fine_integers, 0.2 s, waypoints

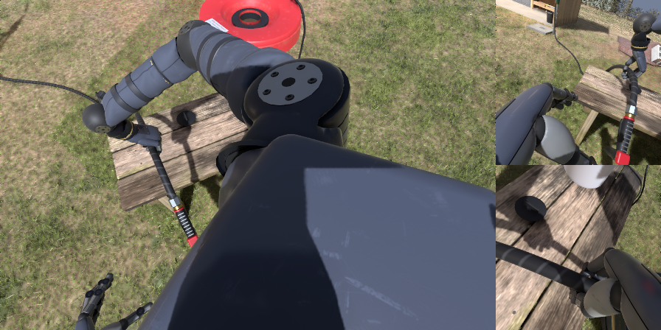R 532 -319 552, 27 14 -95, -64 -71 -29, 0, tips 16 44 122, 20 53 124, 5 41 122, -12 46 121, -29 57 110. L 317 70 622, -10 -80 -59, -99 15 -4, 96, tips 15 12 123, 21 -106 124, 4 -106 125, -13 -107 122, -28 -104 102. Head -71 63. Camera 72 -61 1182, 15 -43 -89, -94 -33 0
53204,-31920,55170,-26900,10648,-3034,0,1610,4383,12250,2049,5322,12353,464,4098,12152,-1245,4650,12114,-2943,5729,10977,31703,7043,62164,15038,-17859,8011,9600,1504,1196,12310,2112,-10563,12425,396,-10616,12530,-1256,-10692,12153,-2814,-10436,10223,-12315,10965

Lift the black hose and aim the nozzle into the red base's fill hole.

52929,-31672,55582,-26874,10652,-2730,0,2174,8421,9584,1891,3060,11220,502,3497,11757,-1245,4643,12115,-2734,5298,10864,31650,7070,62237,15035,-17857,8031,9600,1503,1195,12310,2112,-10562,12425,396,-10616,12531,-1257,-10691,12153,-2815,-10436,10223,-12314,10965
